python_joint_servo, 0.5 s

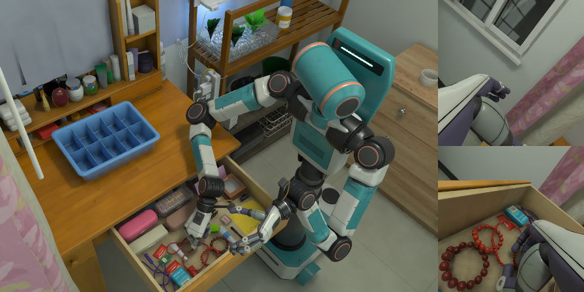R joints 52 41 -70 108 30 -58 55, 528 -64 657, -4 14 -99, 96 28 0, 9, tips 17 27 104, 18 66 105, 7 37 86, -9 32 79, -18 32 71. L joints 32 13 -18 138 -2 -82 103, 561 90 996, 70 -67 -25, -68 -73 4, 93, tips 15 10 122, 21 -103 119, 4 -105 123, -13 -106 119, -28 -102 98. Torso joints 273. Camera 1037 443 1994, -48 -46 -75, -75 66 8
right.servo_j([0.910, 0.712, -1.220, 1.877, 0.521, -1.010, 0.966])
right.gripper.move(0.009)
right.move_thumb(0.017, 0.027, 0.104)
right.move_index(0.018, 0.066, 0.105)
right.move_middle(0.007, 0.037, 0.086)
right.move_ring(-0.009, 0.032, 0.079)
right.move_little(-0.018, 0.032, 0.071)
left.servo_j([0.552, 0.225, -0.320, 2.410, -0.042, -1.425, 1.794])
left.gripper.move(0.093)
left.move_thumb(0.015, 0.010, 0.122)
left.move_index(0.021, -0.103, 0.119)
left.move_middle(0.004, -0.105, 0.123)
left.move_ring(-0.013, -0.106, 0.119)
left.move_little(-0.028, -0.102, 0.098)
torso.move(0.273)

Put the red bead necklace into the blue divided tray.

right.servo_j([0.910, 0.714, -1.219, 1.870, 0.525, -1.003, 0.961])
right.move_thumb(0.017, 0.028, 0.104)
right.move_index(0.017, 0.067, 0.105)
right.move_middle(0.007, 0.036, 0.087)
right.move_ring(-0.009, 0.031, 0.078)
left.servo_j([0.553, 0.224, -0.322, 2.407, -0.041, -1.424, 1.794])
